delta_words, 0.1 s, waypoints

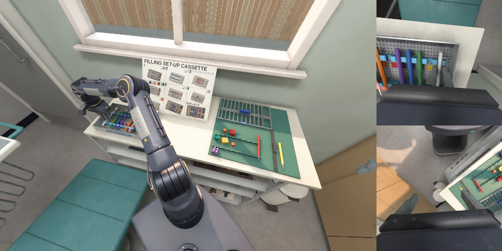R 450 312 67, 0 100 0, -62 0 78, 110. L -480 596 519, 0 100 0, -97 0 24, 14. Base. Head 52 52. Camera 621, 0 78 62, 100 0 0

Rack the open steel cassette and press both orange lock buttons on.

R right 0 tipaway 0 L right 10 up 40 tipaway 0 B500500500 E499500
